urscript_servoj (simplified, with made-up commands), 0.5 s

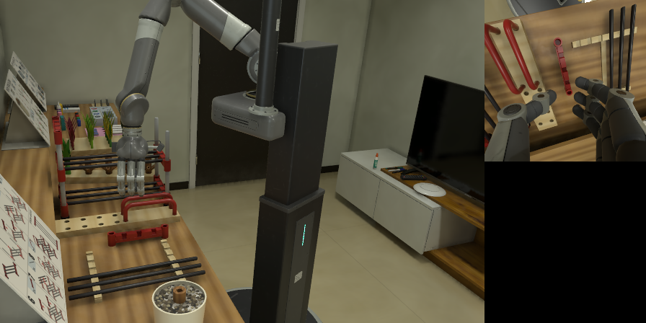R joints -32 50 27 120 -48 20 -52, 274 395 192, -11 10 -99, -74 66 15, 32, tips 0 -29 176, 30 26 178, 0 27 178, -30 26 178. Torso joints 948. Base. Camera -872 1225 846, 59 -72 -36, -75 -65 6
servoj([-0.5611, 0.8692, 0.4664, 2.0964, -0.8327, 0.3430, -0.9037])
rq_move(202)
set_thumb([0.000, -0.029, 0.176])
set_index([0.030, 0.026, 0.178])
set_middle([0.000, 0.027, 0.178])
set_ring([-0.030, 0.026, 0.178])
set_torso([0.948])
set_base([0.000, 0.000, 0.0000])

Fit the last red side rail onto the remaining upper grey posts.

servoj([-0.6631, 1.1037, 0.3642, 1.9882, -0.9659, 0.2266, -0.9876])
rq_move(200)
set_ring([-0.030, 0.027, 0.178])
set_base([0.000, 0.000, 0.0001])
